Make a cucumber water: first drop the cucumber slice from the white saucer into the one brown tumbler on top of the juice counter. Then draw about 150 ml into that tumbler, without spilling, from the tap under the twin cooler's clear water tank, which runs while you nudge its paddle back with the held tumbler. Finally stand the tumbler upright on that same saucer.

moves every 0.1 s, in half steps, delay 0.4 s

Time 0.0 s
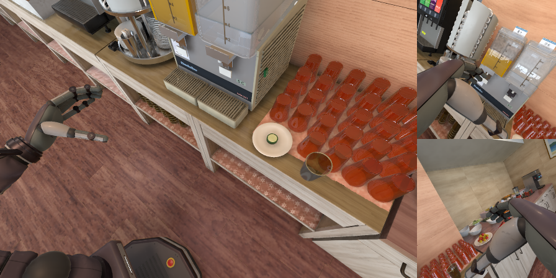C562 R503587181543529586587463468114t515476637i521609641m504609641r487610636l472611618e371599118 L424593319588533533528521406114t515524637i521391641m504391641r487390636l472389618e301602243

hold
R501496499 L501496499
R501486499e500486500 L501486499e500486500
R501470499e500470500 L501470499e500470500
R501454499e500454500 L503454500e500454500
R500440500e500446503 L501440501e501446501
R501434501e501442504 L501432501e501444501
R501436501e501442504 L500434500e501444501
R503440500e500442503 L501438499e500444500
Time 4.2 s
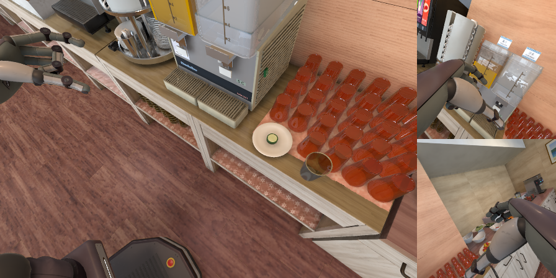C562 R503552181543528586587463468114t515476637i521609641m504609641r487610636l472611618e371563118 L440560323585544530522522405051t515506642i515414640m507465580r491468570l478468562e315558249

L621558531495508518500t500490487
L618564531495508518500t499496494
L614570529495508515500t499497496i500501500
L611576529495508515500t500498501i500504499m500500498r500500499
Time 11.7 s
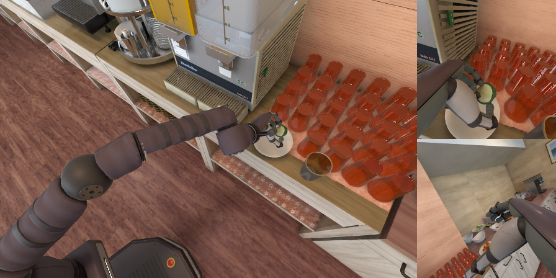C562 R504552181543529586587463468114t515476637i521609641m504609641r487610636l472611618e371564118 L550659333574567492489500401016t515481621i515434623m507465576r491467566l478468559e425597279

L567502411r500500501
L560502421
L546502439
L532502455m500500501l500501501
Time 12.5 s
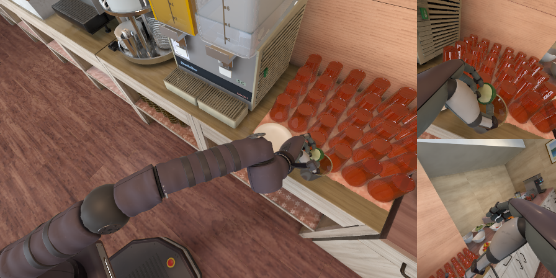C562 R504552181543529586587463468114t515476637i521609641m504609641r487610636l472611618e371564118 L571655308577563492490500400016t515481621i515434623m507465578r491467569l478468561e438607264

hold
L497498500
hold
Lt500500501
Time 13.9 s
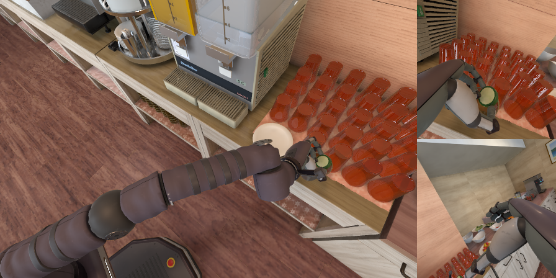C562 R504552181543529586587463468114t515476637i521609641m504609641r487610636l472611618e371564118 L573655305577563492490500400032t516491625i515423627m507465579r491467569l478469562e439608263

hold
L497496500500498500500
L496494499500492497500
L494488497500484494500e509484466
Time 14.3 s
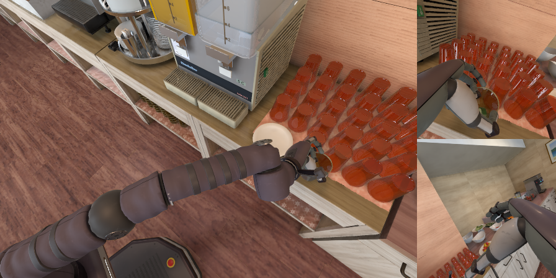C562 R504552181543529586587463468114t515476637i521609641m504609641r487610636l472611618e371564118 L573655305577563492490500400035t515494627i515422629m507465579r491468570l478469563e439608263

L490482496500472489500e514480448
L489476497502464484500
L487472496503458483500
L489472497502458484500
L490474496503464486500
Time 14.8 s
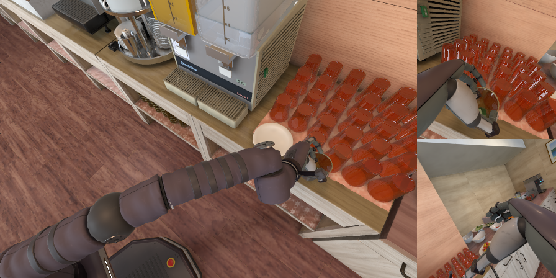C562 R504552181543529586587463468114t515476637i521609641m504609641r487610636l472611618e371563118 L572654305579561498497500400035t515494627i515422629m507465579r491468570l478469563e440606260

L492482497502472490500
L493488498502482493500
L496494499
hold
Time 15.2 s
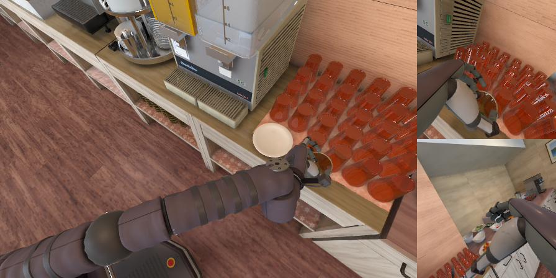C562 R504552181543529586587463468114t515476637i521609641m504609641r487610636l472611618e371564118 L571650306583554516519500402035t515494627i515422629m507465579r491468570l478469563e442606251

hold
hold
hold
hold
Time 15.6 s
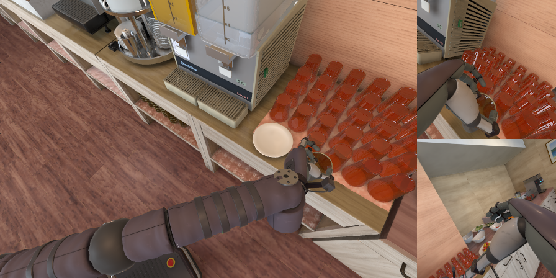C562 R504552181543529586587463468114t515476637i521609641m504609641r487610636l472611618e371564118 L570648306583552523526500404035t515494627i515422629m507465579r491468570l478469563e444608249

L494496500
hold
hold
L497496500
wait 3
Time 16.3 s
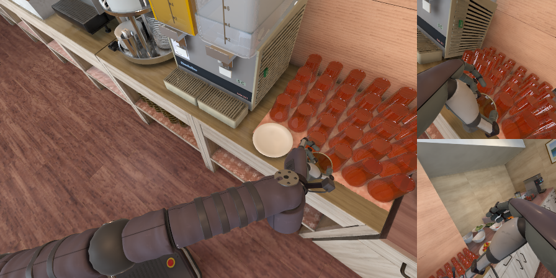C562 R504552181543529586587463468114t515476637i521609641m504609641r487610636l472611618e371564118 L570648306583552523526500404035t515494627i515422629m507465579r491468570l478469563e443607249

hold
Lt500504504i500495504m499500508r500500502
Lt503513510i502484509m498492530r500501518l500503511
Lt500522511i504476510m498466552r497477552l497497540
Lt498525506i505479507m500431550r496438561l493462560
Lt501517500i502490502m501441530r497425542l490428545
Lt500508499i502494501m499465509r500453513l496430516
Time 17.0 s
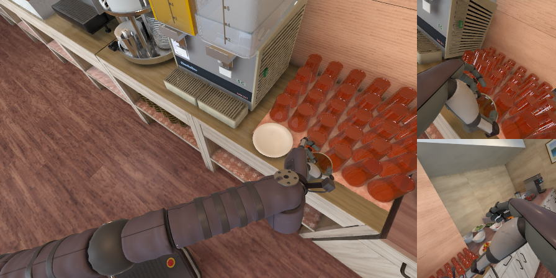C562 R504552181543529586587463468114t515476637i521609641m504609641r487610636l472611618e371564118 L570648306583552523526500404039t515496630i515419632m506465585r491468572l478469563e443607249

Lt500503499m499485499r500481500l503458495
Li501497500r500490499l504486495
Ll502493496
hold
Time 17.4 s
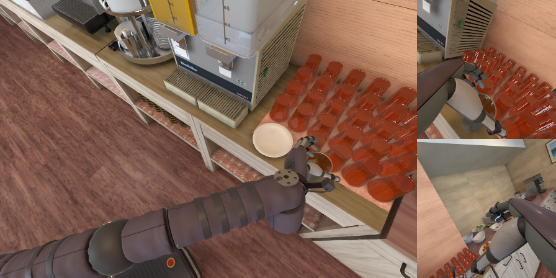C562 R504552181543529586587463468114t515476637i521609641m504609641r487610636l472611618e371564118 L570648306583552523526500404110t516523638i520395640m505401641r487404637l468418627e443607249

Lr500499500
hold
Lt500497501i500504500m500504500r500504500l501505502
L490508504500498500500t500489502i500513500m500513500r500512500l501511503
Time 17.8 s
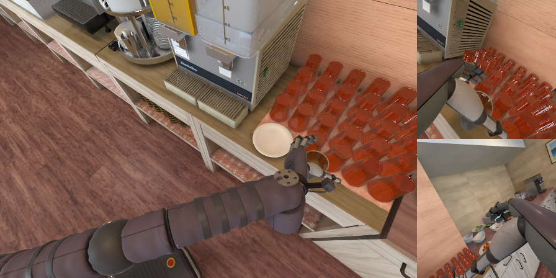C562 R504552181543529586587463468114t515476637i521609641m504609641r487610636l472611618e371564118 L570648306583552523526500404114t515525637i521391640m504391640r488390636l472391619e443607249

L483520508t500489502i500513500r500512500
L481538510500496500500t500491501i500505500m500505500r500510500l500506501
L484552507i500501500m500501500l500503500
L490566504t500489501i500505500m500503500
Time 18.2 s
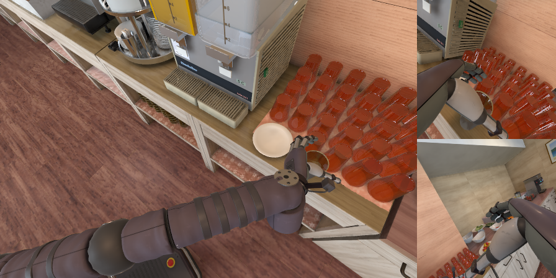C562 R504552181543529586587463468114t515476637i521609641m504609641r487610636l472611618e371564118 L570648306583552523526500404114t515523638i521393640m504393640r488392636l472392619e443607249

L493570501t500497500i500502500m500501500
L496568501t500491501i500505500m500503500
L497558500t500504499i500499500m500501500
L497540500
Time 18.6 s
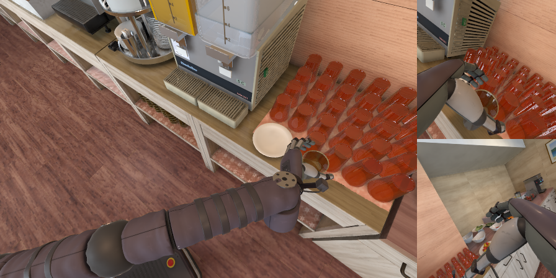C562 R504552181543529586587463468114t515476637i521609641m504609641r487610636l472611618e371564118 L568654307582552524528500404094t515512640i521403640m504402640r488404636l473402621e444608248

L497522500i500499500
Lt500502500
hold
hold
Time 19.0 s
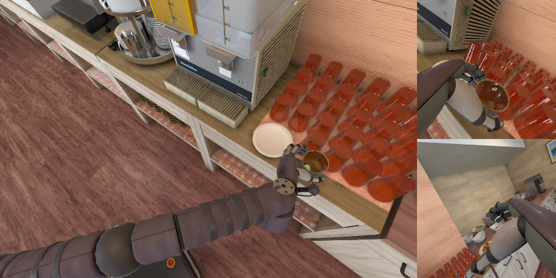C562 R504552181543529586587463468114t515476637i521609641m504609641r487610636l472611618e371564118 L568665307582552524528500404085t515507640i521407640m504405640r488405636l473402621e445613247

hold
Lt500496500i500504500m500504500r500504500l500503500
Lt500495500i500505500m500505500r500505500l500504500
Lt500495500i500505500m500505500r500505500l500504500
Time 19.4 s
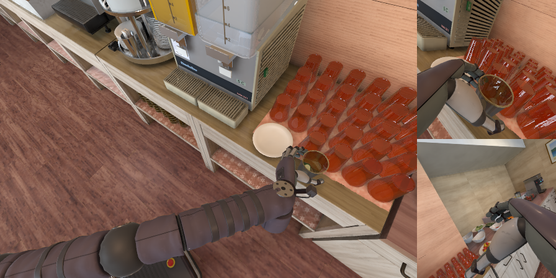C562 R504552181543529586587463468114t515476637i521609641m504609641r487610636l472611618e371564118 L568667307582552524528500404089t515510640i521406640m504405640r488405636l473402621e445614247

Lt500495500i500505500m500505500r500505500l500504500
Lt500495500i500505500m500505500r500505500l500504500
Lt500495500i500505500m500505500r500505500l500504500
Lt500496500i500505500m500505500r500505500l500504500
Lt500496500i500505500m500505500r500505500l500504500
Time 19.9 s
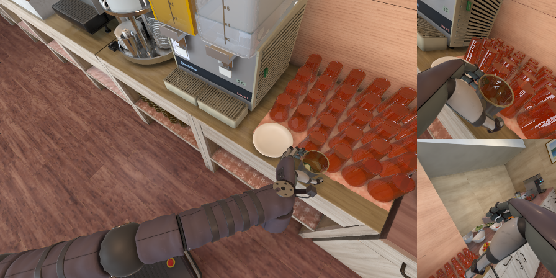C562 R504552181543529586587463468114t515476637i521609641m504609641r487610636l472611618e371564118 L568667307582552524528500404077t515504640i521412640m504411640r488410636l473407621e445614247

Lt500501500i501500500m500505500r500505500l500504500
Li500499500m500505500r500505500l500504500
Lt500497500i500502500m499500500l500506500
Lt500484500i499509499m500502499
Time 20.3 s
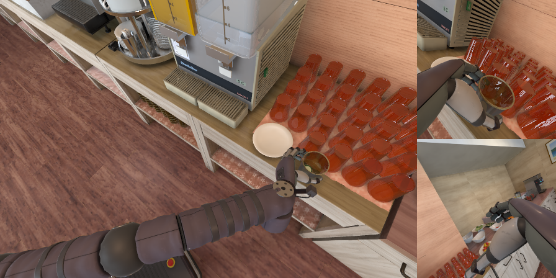C562 R504552181543529586587463468114t515476637i521609641m504609641r487610636l472611618e371564118 L568667307582552524528500404068t515500640i521416641m504418640r488417636l473413621e445614247

Lt501472498i499515498m500505498
Lt501469497i499517497m500509498
Lr500504499
Lt501470497i500520497m500511498r500505499l500502500
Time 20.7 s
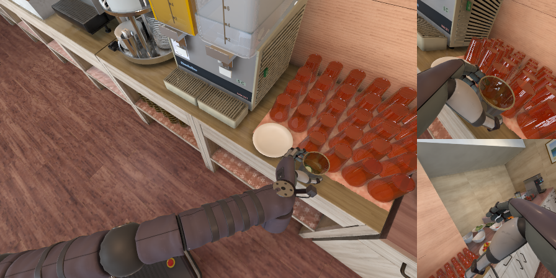C562 R504552181543529586587463468114t515476637i521609641m504609641r487610636l472611618e371564118 L568667307582552524528500404066t515499640i521416641m504419640r488422636l473419621e445614247

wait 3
L497484500
L493468501
L479448504
L460432508
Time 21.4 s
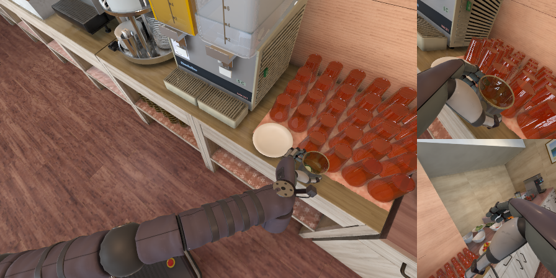C562 R504552181543529586587463468114t515476637i521609641m504609641r487610636l472611618e371564118 L568667307582552524528500404064t515497640i521417641m504420640r488422636l473422621e445614247

L439418517e465384478
L419412528
L403422543500498500500
L390438559
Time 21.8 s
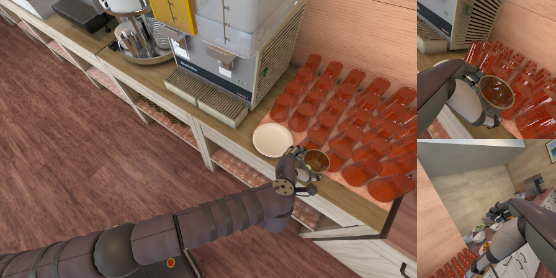C562 R504552181543529586587463468114t515476637i521609641m504609641r487610636l472611618e371564118 L565661308582552524528500404064t515498640i521417641m504420640r488423636l473422621e444607247

L383458571500496500500
L381470578e449424499
L380478580500496500500e455438499
L380480583499494501500e458446499
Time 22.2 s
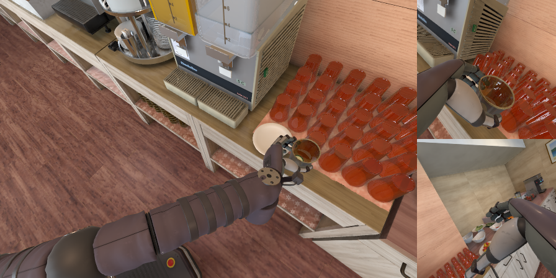C562 R504552181543529586587463468114t515476637i521609641m504609641r487610636l472611618e371563117 L552649313582551525529500404064t515498640i521417641m504420640r488423636l473422621e436588244

L380482583e460452502
L380482583500494500500
L380482583500496500500
L381482584500496500500
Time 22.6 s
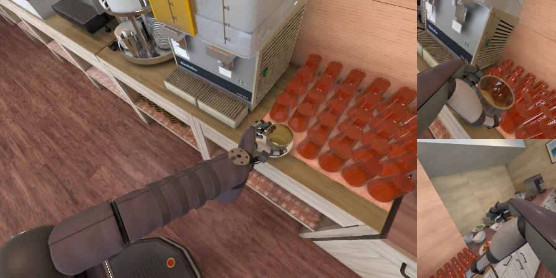C562 R504552181543529586587463468114t515476637i521609641m504609641r487610636l472611618e371564118 L534645326582551526530500405064t515498640i521417641m504420640r488423636l473422621e429577243

L387482587500496500500
L395484590500496500500
L406488593e513514502
L416492597500496500500e535538499
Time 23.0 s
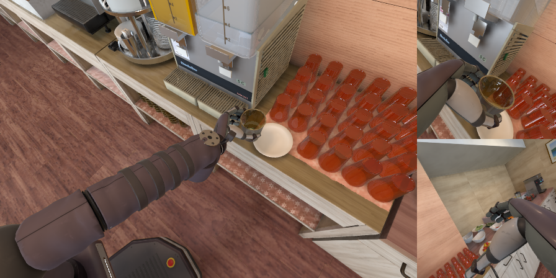C562 R504552181543529586587463468114t515476637i521609641m504609641r487610636l472611618e371563118 L515642339581551528533500405064t515498640i521417641m504420640r488423636l473422621e424571243

L429494599e547554505
L439494601e538552525
L449494597e520542547
L453496592e509532558
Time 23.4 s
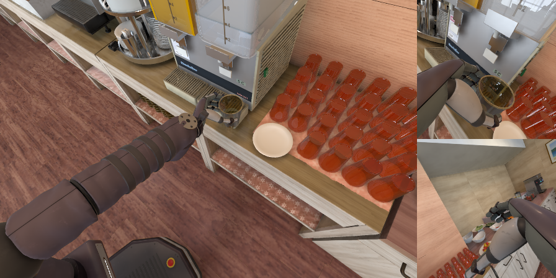C562 R504552181543529586587463468114t515476637i521609641m504609641r487610636l472611618e371563118 L499641354581552529534500406064t515498640i521417641m504420640r488423636l473422621e425572244

L463498574e508530548
L472498555e506524535
L482498531
hold
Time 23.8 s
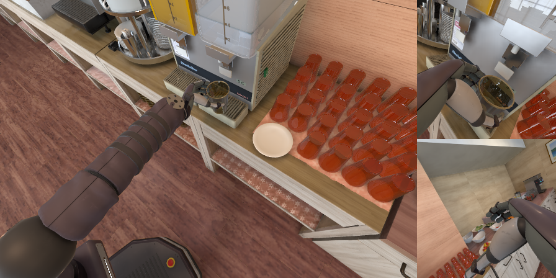C562 R504552181543529586587463468114t515476637i521609641m504609641r487610636l472611618e371564118 L491640369580552530535500406064t515498640i521417641m504420640r488423636l473422621e429579249

hold
L499496501
hold
hold
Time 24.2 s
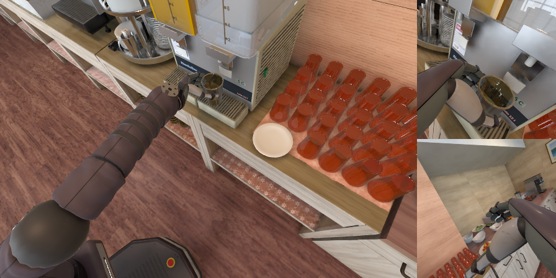C562 R504552181543529586587463468114t515476637i521609641m504609641r487610636l472611618e371564118 L487640376580551530535500406064t515498640i521417641m504420640r488423636l473422621e430582254

hold
hold
hold
hold
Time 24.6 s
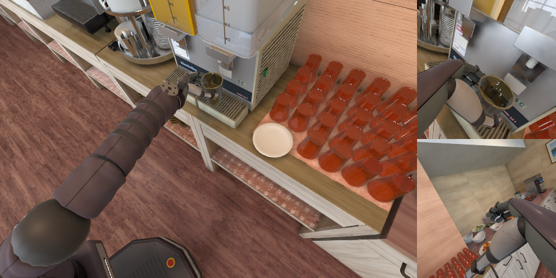C562 R504552181543529586587463468114t515476637i521609641m504609641r487610636l472611618e371564118 L487640377580551530535500406064t515498640i521417641m504420640r488423636l473422621e430582254

L499498496
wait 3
L501498507
L505498514
L509500521
L512500524
L512500527501500499500
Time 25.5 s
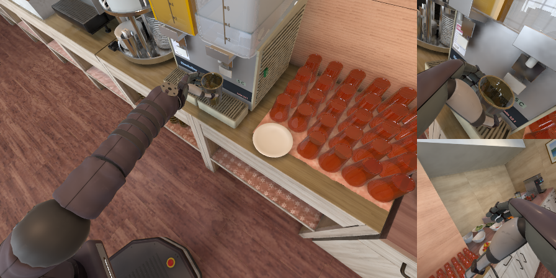C562 R504552181543529586587463468114t515476637i521609641m504609641r487610636l472611618e371564118 L487640376580551530535500406064t515498640i521417641m504420640r488423636l473422621e430582254

L512498527
L511498526
L509500521
L505500514
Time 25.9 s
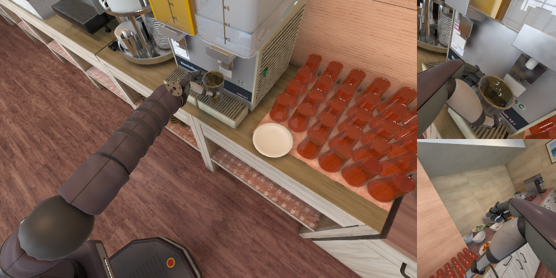C562 R504552181543529586587463468114t515476637i521609641m504609641r487610636l472611618e371564118 L489641380580552530535500406064t515498640i521417641m504420640r488423636l473422621e431585257

hold
L500498503t504469496i499518497m501509498r500503500
hold
hold
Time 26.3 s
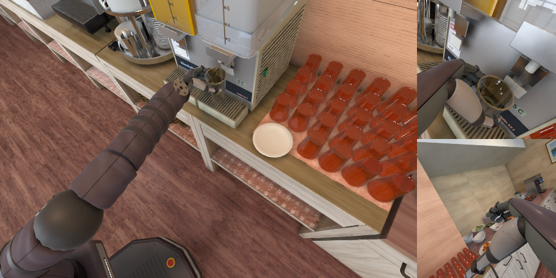C562 R504552181543529586587463468114t515476637i521609641m504609641r487610636l472611618e371564118 L491641384581551530535500406064t514498640i521418641m504420640r488423636l473422621e432588260

hold
hold
hold
hold
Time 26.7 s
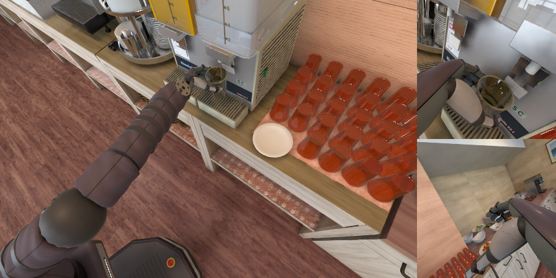C562 R504552181543529586587463468114t515476637i521609641m504609641r487610636l472611618e371564118 L492641384581551530535500406064t514498640i521418641m505420640r488422636l473422621e432589260

hold
hold
hold
hold
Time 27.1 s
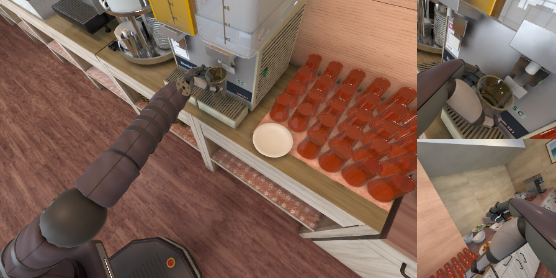C562 R504552181543529586587463468114t515476637i521609641m504609641r487610636l472611618e371564118 L492641384581551530535501406064t514498640i521418641m505420640r488422636l473422621e432589260

Lt505469496r500504499
hold
hold
hold
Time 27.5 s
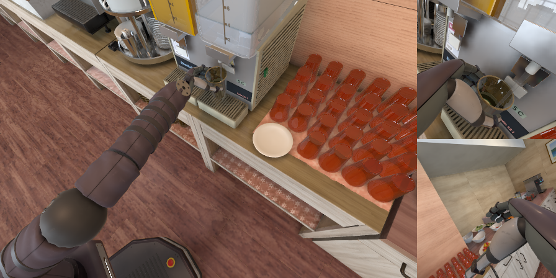C562 R504552181543529586587463468114t515476637i521609641m504609641r487610636l472611618e371564118 L492641384581551530535501406064t514498640i521418641m505420640r488422636l473422621e432589260

hold
hold
hold
hold
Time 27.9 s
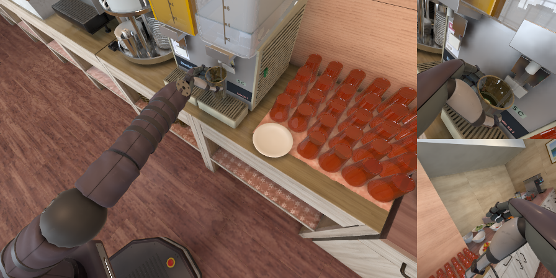C562 R504552181543529586587463468114t515476637i521609641m504609641r487610636l472611618e371564118 L492641384581551530535501406064t515498640i521418641m505420640r487423636l473422621e432589260

hold
hold
hold
hold
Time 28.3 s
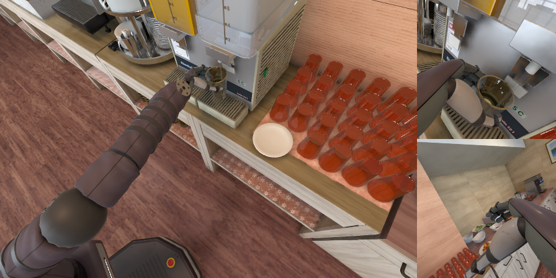C562 R504552181543529586587463468114t515476637i521609641m504609641r487610636l472611618e371564118 L492641384581551530535501406064t515498640i521418641m505420640r487423636l473422621e432589260

hold
hold
hold
hold
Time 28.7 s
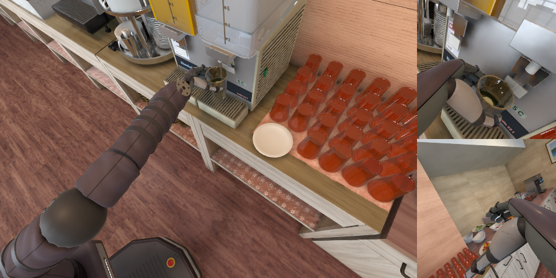C562 R504552181543529586587463468114t515476637i521609641m504609641r487610636l472611618e371564118 L492641384581551530535501406064t515498640i521418641m505420640r487423636l473422621e432589260

hold
hold
hold
hold
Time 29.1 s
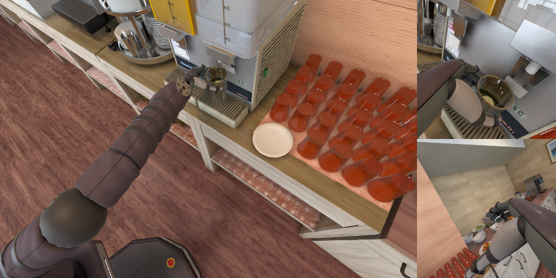C562 R504552181543529586587463468114t515476637i521609641m504609641r487610636l472611618e371564118 L492641384581551530535501406064t515498640i521418641m505420640r487423636l473422621e432589260

hold
hold
hold
hold
